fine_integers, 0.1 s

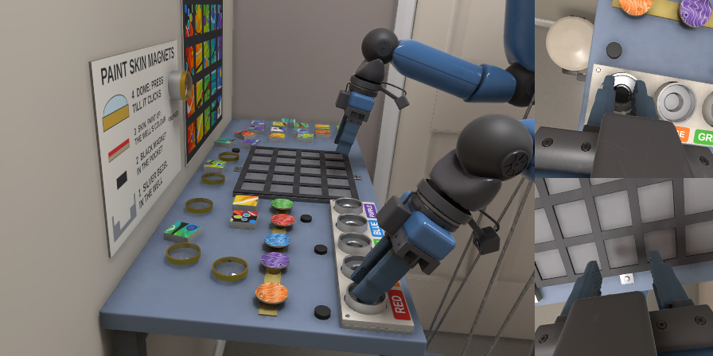R 375 -232 72, 25 -2 -97, -10 -99 0, 58. L 423 255 33, 52 -5 -85, -10 -99 0, 23. Base. Camera 568 732 362, -3 -93 -36, -100 1 4
37486,-23234,7181,31012,-1578,3918,5846,42300,25507,3328,29962,-1523,8405,2285,0,0,0

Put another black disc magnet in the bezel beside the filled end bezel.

37513,-23224,7190,31013,-1588,3904,5846,42354,25492,3667,29963,-1527,8403,3433,14,2,0
